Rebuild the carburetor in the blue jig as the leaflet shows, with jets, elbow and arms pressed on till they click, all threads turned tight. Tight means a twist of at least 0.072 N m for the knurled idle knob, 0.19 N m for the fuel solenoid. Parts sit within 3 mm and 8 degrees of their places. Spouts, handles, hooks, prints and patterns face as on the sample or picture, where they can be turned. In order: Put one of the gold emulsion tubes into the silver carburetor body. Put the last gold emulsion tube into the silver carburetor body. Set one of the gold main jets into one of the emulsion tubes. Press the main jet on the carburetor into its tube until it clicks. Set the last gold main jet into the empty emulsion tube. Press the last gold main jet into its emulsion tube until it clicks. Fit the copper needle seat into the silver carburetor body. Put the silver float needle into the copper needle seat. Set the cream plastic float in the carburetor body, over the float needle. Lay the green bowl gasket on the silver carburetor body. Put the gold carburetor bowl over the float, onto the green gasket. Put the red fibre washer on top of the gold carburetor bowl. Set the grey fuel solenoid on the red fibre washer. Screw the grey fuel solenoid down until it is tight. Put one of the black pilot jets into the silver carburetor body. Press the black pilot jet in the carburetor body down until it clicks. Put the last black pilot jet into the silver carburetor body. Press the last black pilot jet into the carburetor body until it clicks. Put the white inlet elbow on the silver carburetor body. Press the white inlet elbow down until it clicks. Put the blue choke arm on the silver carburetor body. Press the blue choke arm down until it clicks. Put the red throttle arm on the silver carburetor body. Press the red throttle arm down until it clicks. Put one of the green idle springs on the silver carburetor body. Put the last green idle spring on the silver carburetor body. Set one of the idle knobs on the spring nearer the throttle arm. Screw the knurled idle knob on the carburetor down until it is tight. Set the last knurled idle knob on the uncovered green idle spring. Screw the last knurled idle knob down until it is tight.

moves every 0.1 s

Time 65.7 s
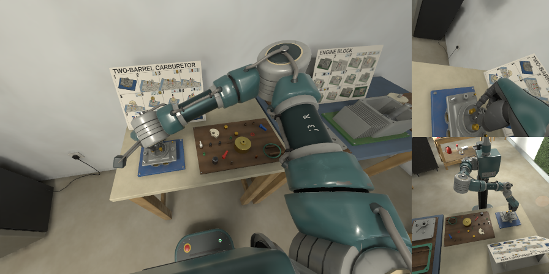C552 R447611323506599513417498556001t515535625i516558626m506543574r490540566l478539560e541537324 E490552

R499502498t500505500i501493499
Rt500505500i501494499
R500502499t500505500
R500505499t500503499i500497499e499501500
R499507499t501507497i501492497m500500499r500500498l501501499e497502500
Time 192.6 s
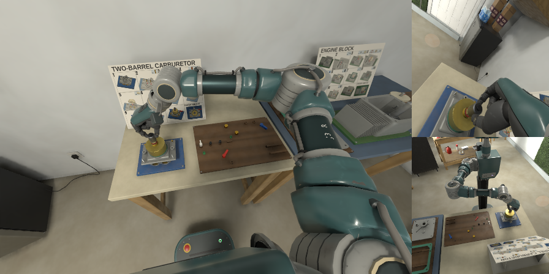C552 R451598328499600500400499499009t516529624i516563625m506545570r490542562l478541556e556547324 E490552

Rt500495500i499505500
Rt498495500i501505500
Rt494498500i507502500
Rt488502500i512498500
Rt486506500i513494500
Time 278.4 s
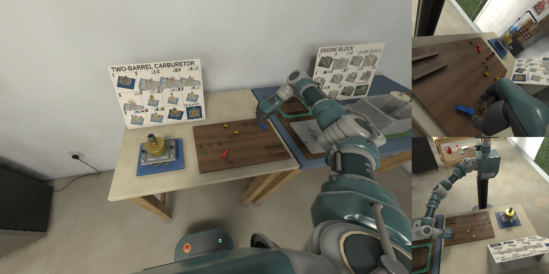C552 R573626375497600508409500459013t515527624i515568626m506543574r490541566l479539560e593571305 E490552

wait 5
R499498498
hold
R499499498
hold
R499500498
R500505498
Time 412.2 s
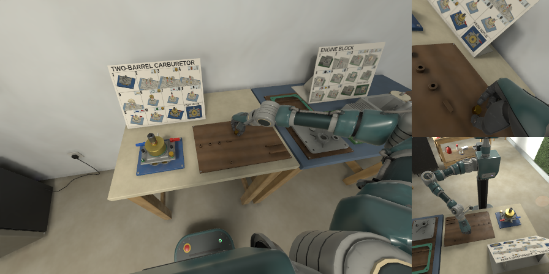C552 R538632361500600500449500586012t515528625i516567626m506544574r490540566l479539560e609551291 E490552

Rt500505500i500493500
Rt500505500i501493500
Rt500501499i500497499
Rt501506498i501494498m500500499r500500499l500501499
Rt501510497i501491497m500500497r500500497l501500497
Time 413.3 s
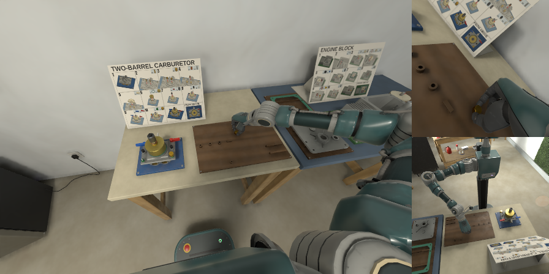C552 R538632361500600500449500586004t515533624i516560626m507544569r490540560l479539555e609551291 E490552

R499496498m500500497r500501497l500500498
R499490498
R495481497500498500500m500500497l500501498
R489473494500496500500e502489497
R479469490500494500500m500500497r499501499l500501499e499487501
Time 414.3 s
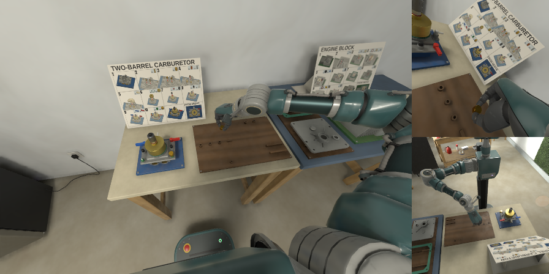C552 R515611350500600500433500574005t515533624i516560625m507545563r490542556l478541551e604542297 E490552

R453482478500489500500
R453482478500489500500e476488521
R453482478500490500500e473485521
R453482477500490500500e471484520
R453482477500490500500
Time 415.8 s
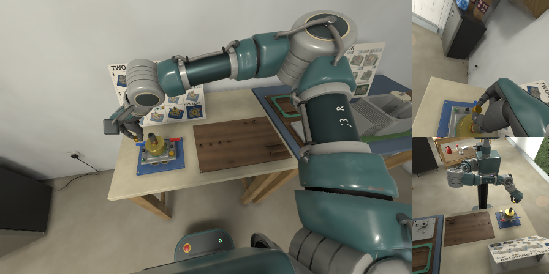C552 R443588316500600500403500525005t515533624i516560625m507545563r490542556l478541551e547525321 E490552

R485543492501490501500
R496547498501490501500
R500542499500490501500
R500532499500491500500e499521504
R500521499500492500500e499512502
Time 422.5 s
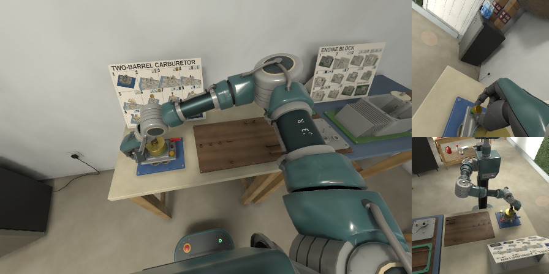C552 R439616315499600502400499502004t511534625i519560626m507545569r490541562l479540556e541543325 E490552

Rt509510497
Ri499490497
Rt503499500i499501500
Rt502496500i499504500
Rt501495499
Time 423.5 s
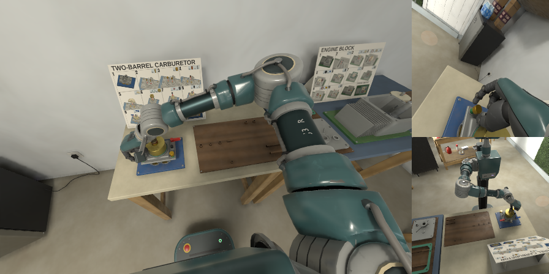C552 R439616315499600502400499502004t503533624i529560625m507545569r490541562l479540556e541543325 E490552

Rt503509500i497491499
Rt508510499i494489498
Rt509506499i495493498
hold
Rt508506499i496494497
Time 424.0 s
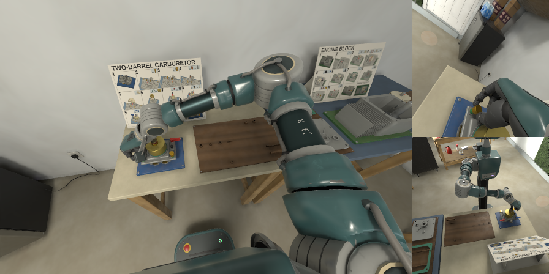C552 R439616315499600502400499502000t506537625i525557626m507545569r490541562l479540556e541543325 E490552

Rt509506498
Rt509507498i495493497
Rt510507498
Ri496492497
Rt509509497i497491497
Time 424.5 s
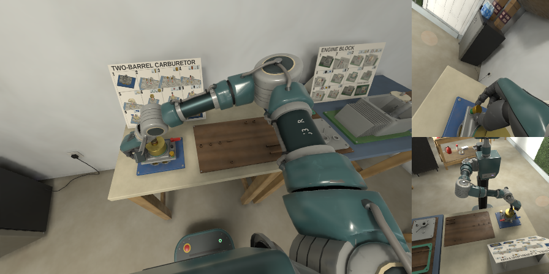C552 R439616315499600502400499502004t511534625i519560626m507545569r490541562l479540556e541543325 E490552

hold
Rt504500500i498500500
Rt503497500i499503500
Rt502495500i499504500
Rt498496499i501503499
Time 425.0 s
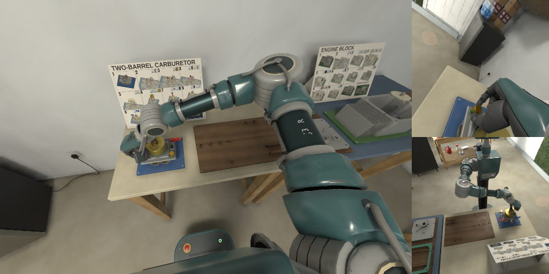C552 R439616315499600502400499502010t517529625i515564626m507545569r490541562l479540556e541543325 E490552

Rt492499499i506501499
Rt488503500i511497500
Rt488506500i512495500
Rt493507500i506494500
Rt501509500i500492499
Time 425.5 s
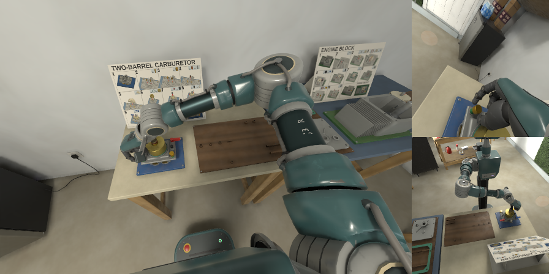C552 R439616315499600502400499502002t503534624i528559625m507545569r490541562l479540556e541543325 E490552

Rt506510499i495490498
Rt508510498i495490497
Rt508506499i496493498
Rt508505499
Rt509505499i496493497
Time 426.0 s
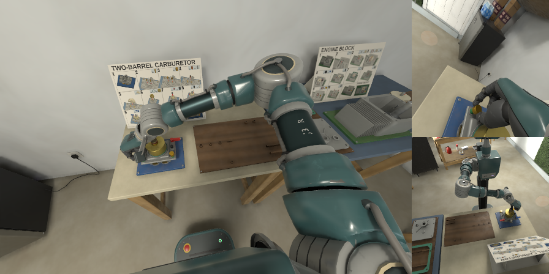C552 R439616315499600502400499502000t506537625i525557626m507545569r490541562l479540556e541543325 E490552

Rt509506498i495493497
Rt510507498i495493497
Rt510508497i495492496
Rt509509497i496491497
Rt508510497
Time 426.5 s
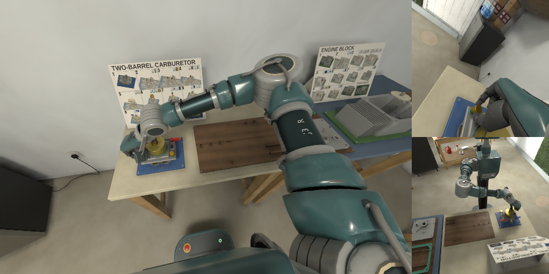C552 R439616315499600502400499502004t513533625i517560626m507545569r490541562l479540556e541543325 E490552

hold
Rt503498500i499501500
Rt502495500i499504500
Rt500495499i499504499
Rt495498499i504502499
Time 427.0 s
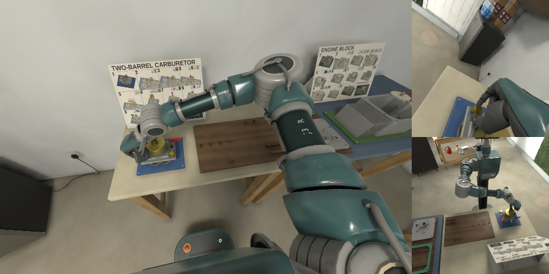C552 R439616315499600502400499502011t516529624i515564626m507545569r490541562l479540556e541543325 E490552

Rt489501500i509499500
Rt487505500i512496500
Rt490507500i509494500
Rt498508500i503493499
Rt505510499i497491498
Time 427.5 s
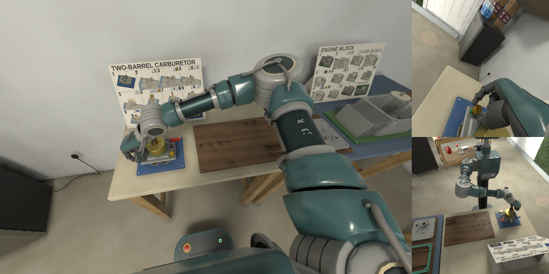C552 R439616315499600502400499502000t503536624i528557625m507545569r490541562l479540556e541543325 E490552

Rt508510499i495490498
Rt509506499i496493498
Ri496493498
hold
Rt509506498i496493497
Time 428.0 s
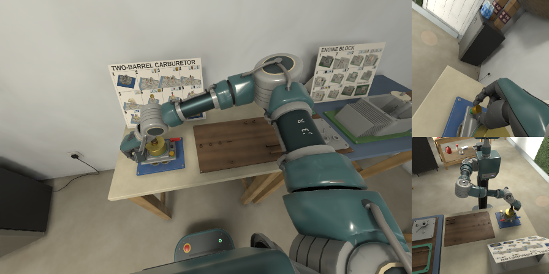C552 R439616315499600502400499502000t506536625i524557626m507545569r490541562l479540556e541543325 E490552

Rt509507498i495493497
Rt510507497i495493496
Rt510508497i495492496
Rt509509497i497491497
hold
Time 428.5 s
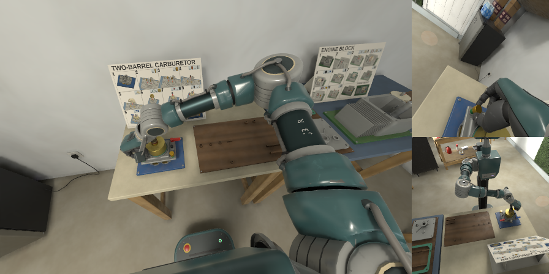C552 R439616315499600502400499502005t514533624i516561626m507545569r490541562l479540556e541543325 E490552

Rt503499500i498500500
Rt502496500i499503500
Rt501495500i499504500
Rt497497500i502503500
Rt492500500i508500500
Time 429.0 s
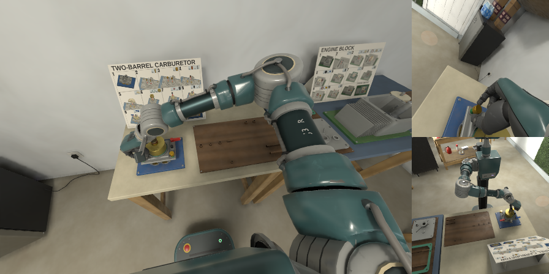C552 R439616315499600502400499502011t516529624i516564626m507545569r490541562l479540556e541543325 E490552

Rt488504500i512497500
Rt488506500i511494500
Rt494507500i505493499
Rt502509499i499491498
Rt508511498i495490497
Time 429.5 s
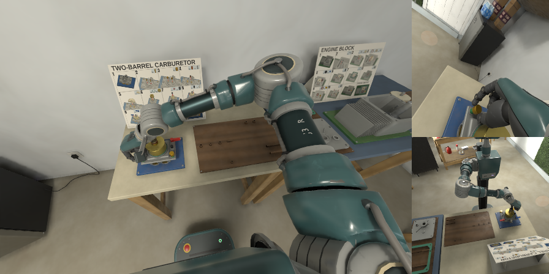C552 R439616315499600502400499502000t504537624i527556625m507545569r490541562l479540556e541543325 E490552

Rt509507499i495492498
hold
Rt508505499i496494497
Rt508506499i495494497
Rt509506498
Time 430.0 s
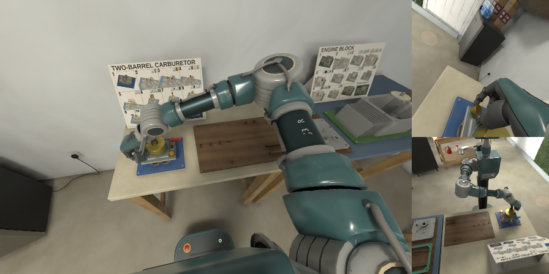C552 R439616315499600502400499502000t507536625i524558626m507545569r490541562l479540556e541543325 E490552

Rt510507498i495493497
Rt510508497i496492497
Rt509509497i496491497
Rt508510497
Rt504500500i498500500
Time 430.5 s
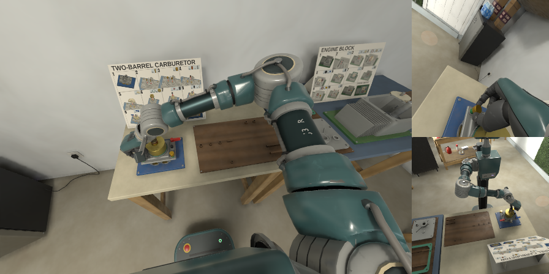C552 R439616315499600502400499502005t514533625i516561626m507545569r490541562l479540556e541543325 E490552

Rt503498500i499502500
Rt501495500i499504500
Rt499496499i500503499
Rt493498500i505501500
Rt488502500i510498500
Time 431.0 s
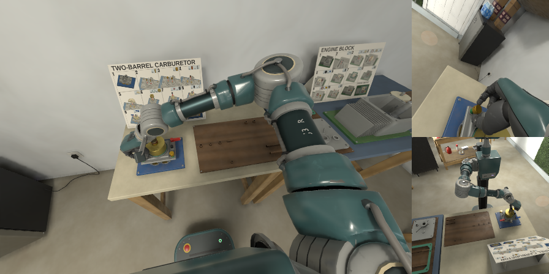C552 R439616315499600502400499502011t512528625i518564626m507545569r490541562l479540556e541543325 E490552

Rt487506500i512495500
Rt492507499i508494499
Rt500508499i502493499
Rt506510499i496491498
Rt508510499i494490498
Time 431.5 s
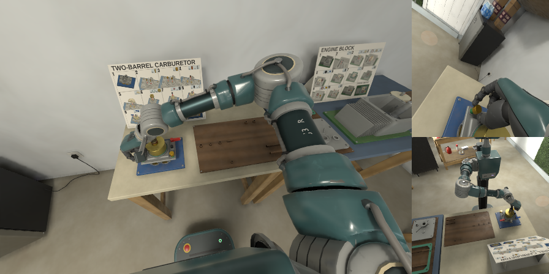C552 R439616315499600502400499502000t504537624i527556625m507545569r490541562l479540556e541543325 E490552

Rt508506500i496493498
R499501499i497493498
Rt509506499i497493497
Rt509506498i495493497
Rt510507498i495493497
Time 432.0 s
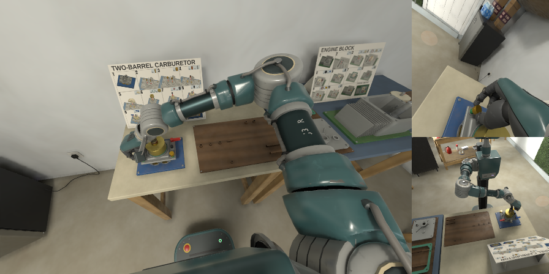C552 R439616315499600502400499502001t507536625i523558626m507545569r490541562l479540556e541543325 E490552

Rt510507497i495493497
Rt510509497i496492497
hold
Rt507510497
Rt503499500i499501500
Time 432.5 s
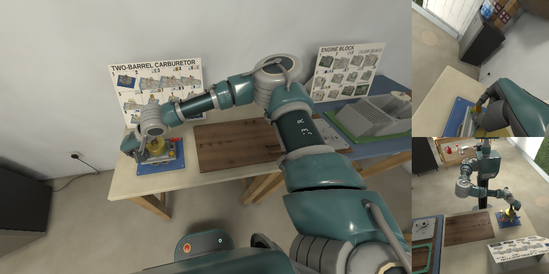C552 R439616315499600502400499502005t515533625i516560626m507545569r490541562l479540556e541543325 E490552

Rt502496500i499504500
Rt501496500i499504500
Rt496497499i503503499
Rt490500500i508500500
Rt487504500i512496500
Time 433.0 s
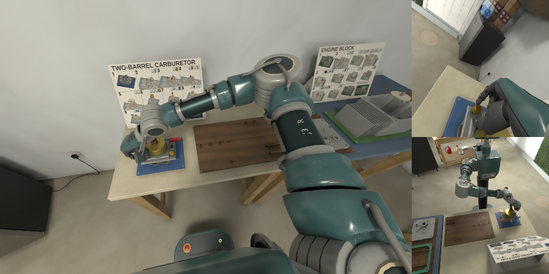C552 R439616315499600502400499502011t512529624i519564625m507545569r490541562l479540556e541543325 E490552

Rt489506500i510494500
Rt496508499i504493499
Rt504509499i498491498
Rt508510499i495490498
Rt509506500i495493498
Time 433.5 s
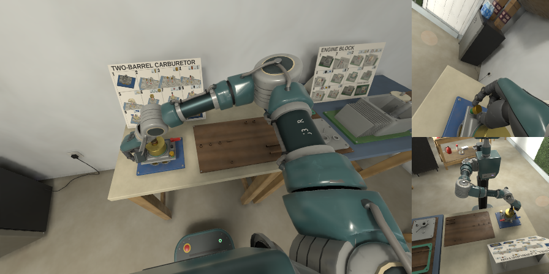C552 R439616315499600502400499502000t505537624i526556626m507545569r490541562l479540556e541543325 E490552

hold
Rt508506499i496494497
Rt508506498i496493497
Rt509507498i495493497
Rt509507497i495493497
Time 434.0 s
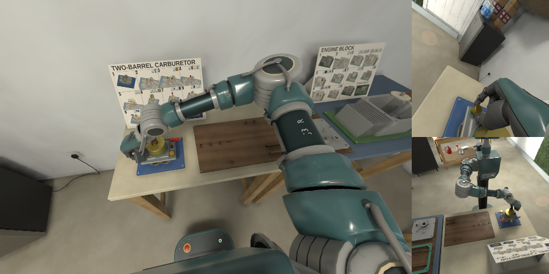C552 R439616315499600502400499502002t508535625i521559626m507545569r490541562l479540556e541543325 E490552

Rt510508497i496492497
Rt509509497i497491497
Rt508510497
Rt503500500i498500500
Rt502497500i499503500
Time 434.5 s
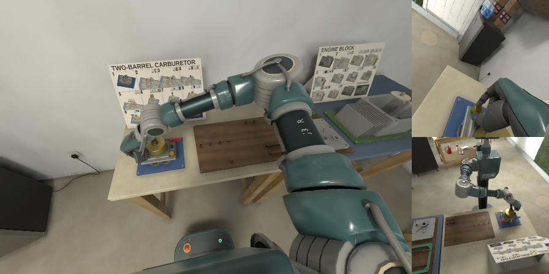C552 R439616315499600502400499502006t516532625i515561626m507545569r490541562l479540556e541543325 E490552

Rt501496500i499504500
Rt499497500i502503500
Rt493499500i507501500
Rt488503500i511497500
Rt487506500i511495500
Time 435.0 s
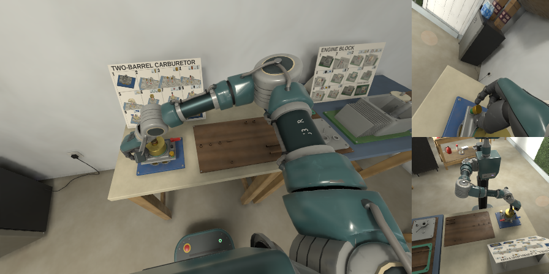C552 R439616315499600502400499502008t507530625i524563626m507545569r490541562l479540556e541543325 E490552

Rt493507499i506494499
Rt501508499i500492498
Rt507510499i496490498
Rt508509499i495490498
Rt508506499i496493498
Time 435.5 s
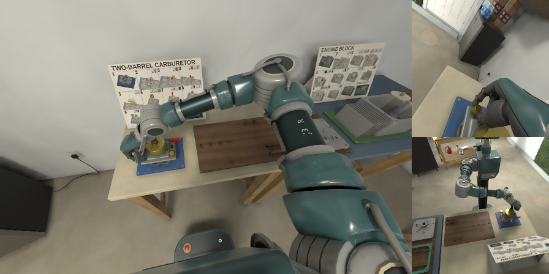C552 R439616315499600502400499502000t505537625i526556626m507545569r490541562l479540556e541543325 E490552

Rt508505499i496494497
Rt509506499i496494497
Rt509506498i495494497
Rt510507498i495493497
Rt510508497i495492497
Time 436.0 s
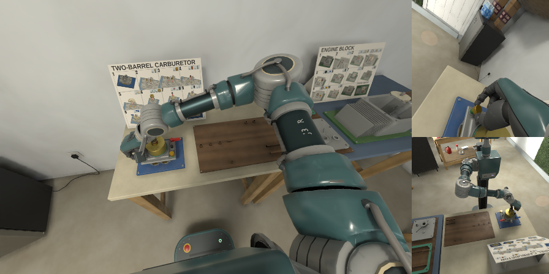C552 R439616315499600502400499502002t509535625i521559626m507545569r490541562l479540556e541543325 E490552

Rt509509497i496491497
Rt508510497
hold
Rt503498500i499502500
Rt502496500i499504500
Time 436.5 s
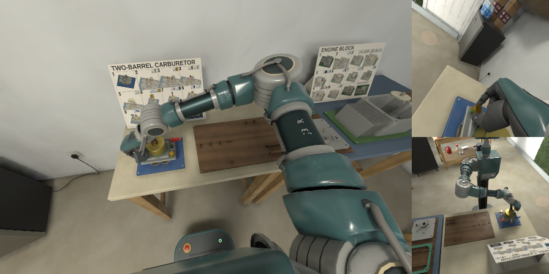C552 R439616315499600502400499502007t515531625i515562626m507545569r490541562l479540556e541543325 E490552

hold
Rt495498499i504502499
Rt490501500i510499500
Rt487505500i513496500
Rt491507500i509494500
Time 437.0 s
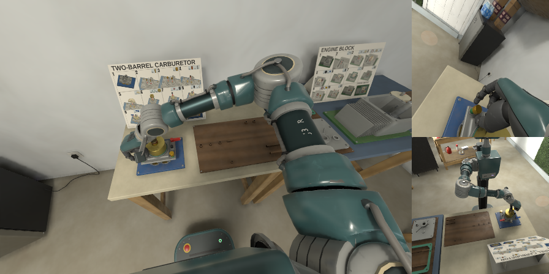C552 R439616315499600502400499502007t505532625i527562626m507545569r490541562l479540556e541543325 E490552

Rt497508499i502493499
Rt504509499i496491498
Rt508510499i495490497
Rt509506500i496493498
hold
Rt509506499i496493498
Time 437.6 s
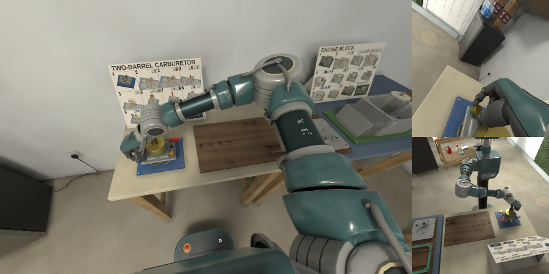C552 R439616315499600502400499502000t505537625i526557626m507545569r490541562l479540556e541543325 E490552

Rt509506498i495493497
Rt510506498i495493497
Rt510507497i495492496
Rt510509497i496492497
Rt509510497i497491497
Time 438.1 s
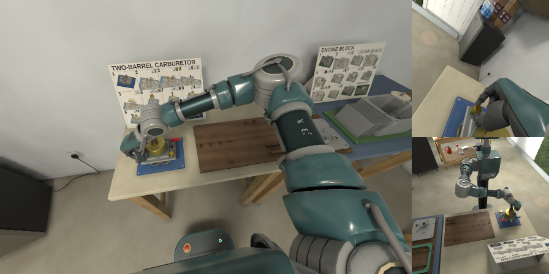C552 R439616315499600502400499502004t511534625i519560626m507545569r490541562l479540556e541543325 E490552

Rt507510497
Rt502499500i499500500
Rt501496500i499503500
Rt500495500i499504500
Rt497497499i502503499
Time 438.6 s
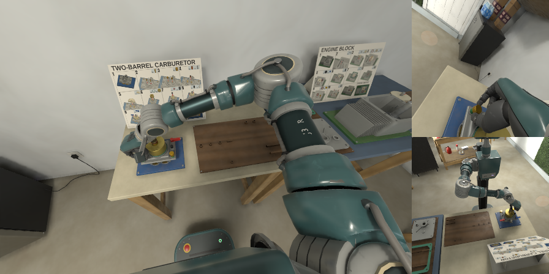C552 R439616315499600502400499502009t516530625i515563626m507545569r490541562l479540556e541543325 E490552

Rt492500500i508500500
Rt488504500i512497500
Rt488506500i511494500
Rt494507499i505493499
Rt502509499i499492498
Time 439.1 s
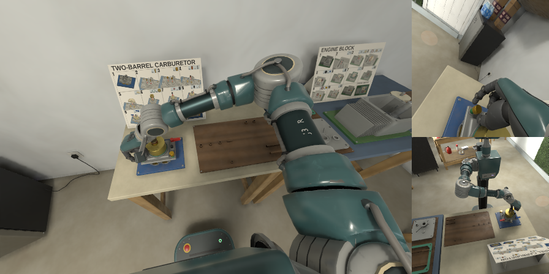C552 R439616315499600502400499502003t502534624i529559625m507545569r490541562l479540556e541543325 E490552

Rt508510499i495490498
Rt509507500
Ri496494498
Rt508506499i496494498
Rt508506498i495494497
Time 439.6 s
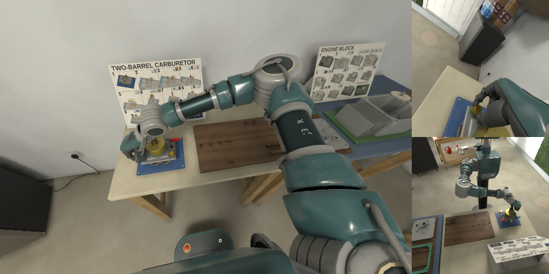C552 R439616315499600502400499502000t506536625i525556626m507545569r490541562l479540556e541543325 E490552

Rt509506498i495494497
Rt509507497i495493497
Rt509508497i496492497
Rt508509497i497491497
Rt507510497
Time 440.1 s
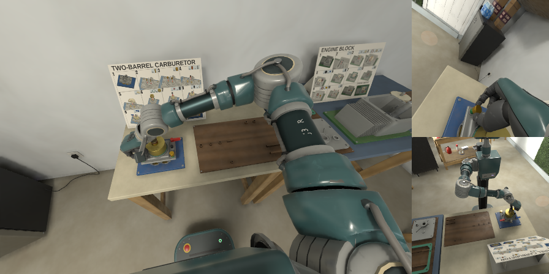C552 R439616315499600502400499502004t513533625i517559626m507545569r490541562l479540556e541543325 E490552

Rt503500500i498501500
Rt502498500i499503500
Rt502496500i499505500
Rt499496499i500503499
Rt493498500i505502500
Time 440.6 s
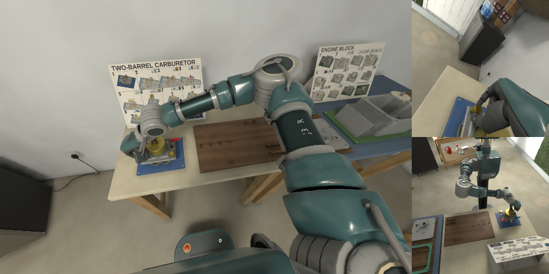C552 R439616315499600502400499502010t517529625i515564626m507545569r490541562l479540556e541543325 E490552

Rt488502500i510498500
Rt487506500i512495500
Rt492507500i508493500
Rt500508499i502492499
Rt506510499i496490498
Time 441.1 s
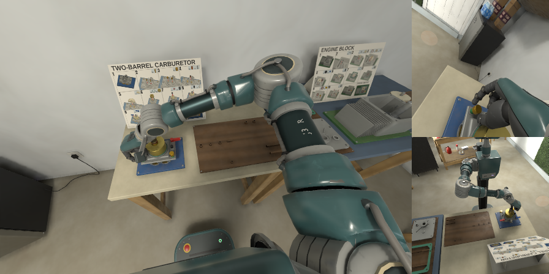C552 R439616315499600502400499502001t503535625i528557626m507545569r490541562l479540556e541543325 E490552

Rt508510498i494490497
Rt508506500i495493498
Rt508505499
Rt509506499i497494497
Rt509506498i496493497
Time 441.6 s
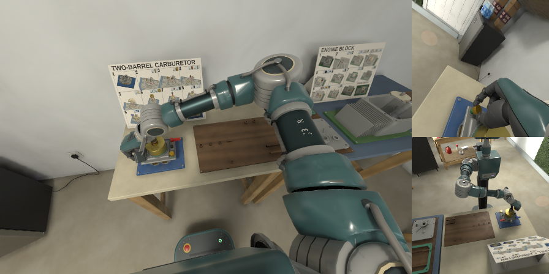C552 R439616315499600502400499502000t506536625i524557626m507545569r490541562l479540556e541543325 E490552

Rt509507498i495493497
Rt509508497i495492497
Rt509509497i496492497
Rt509510497
R500500499
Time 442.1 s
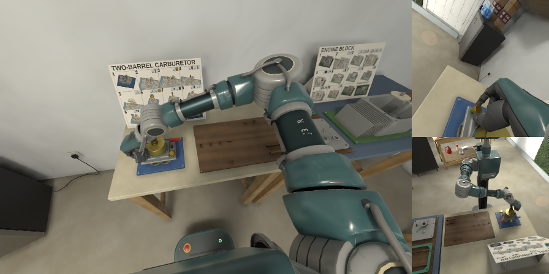C552 R439616315499600502400499502005t513533625i517560626m507545569r490541562l479540556e541543325 E490552

Rt504499500i499501500
Rt503496500i499504500
Rt501496499
Rt496497499i503502499
Rt490500500i508499500
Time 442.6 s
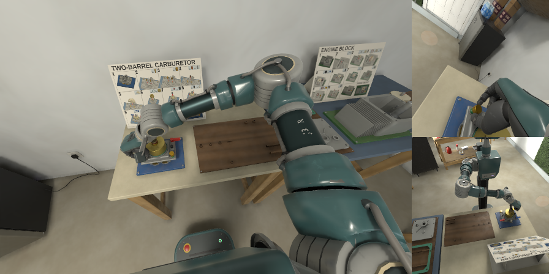C552 R439616315499600502400499502010t517529624i516564626m507545569r490541562l479540556e541543325 E490552

Rt487504500i512496500
Rt488506500i510495500
Rt496508500i504493499
Rt504509499i498491498
Rt509511499i495489498
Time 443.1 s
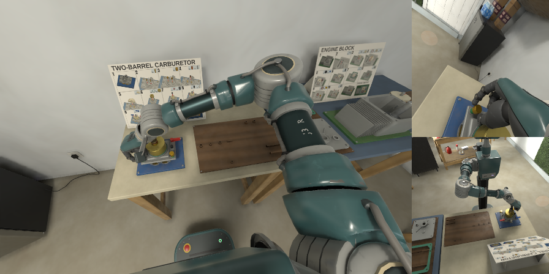C552 R439616315499600502400499502000t503537624i528556625m507545569r490541562l479540556e541543325 E490552

Rt509506499i495493498
hold
Rt508506499i496494497
Rt509506498i496493497
Rt509507498i495493497
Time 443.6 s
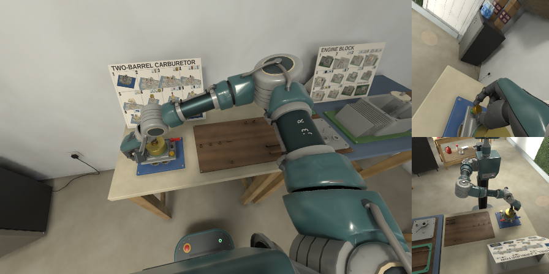C552 R439616315499600502400499502001t507535625i524558626m507545569r490541562l479540556e541543325 E490552

Rt509508498i495492497
Rt508509497i495491497
Rt507509497
Rt506510497
Rt502499499i499500499
